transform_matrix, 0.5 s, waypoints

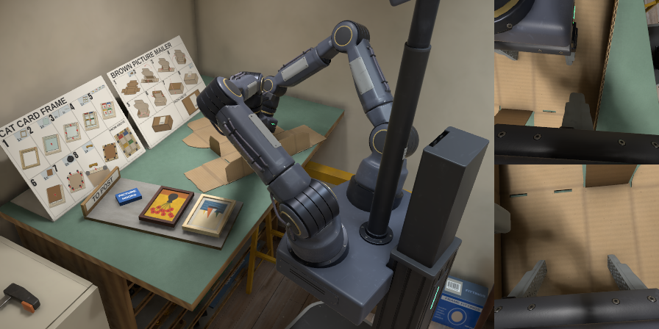R 540 -127 898, 8 40 -91, 98 -18 0, 89. L 483 -61 960, 0 -3 -100, -98 18 0, 0. Base. Camera -393 897 1803, 56 -59 -58, -73 -68 0
right matrix: 0.167 0.983 0.075 0.540 0.897 -0.183 0.403 -0.127 0.410 0.000 -0.912 0.898; gripper: 0.089
left matrix: -0.183 -0.983 -0.004 0.483 -0.983 0.183 -0.034 -0.061 0.034 -0.002 -0.999 0.960; gripper: 0.000
base: 0.000 0.000 0.000

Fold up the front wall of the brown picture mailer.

right matrix: 0.166 0.984 0.070 0.538 0.899 -0.180 0.399 -0.124 0.405 -0.003 -0.914 0.895; gripper: 0.090
left matrix: -0.177 -0.983 -0.044 0.495 -0.952 0.182 -0.247 -0.068 0.251 -0.002 -0.968 0.935; gripper: 0.055
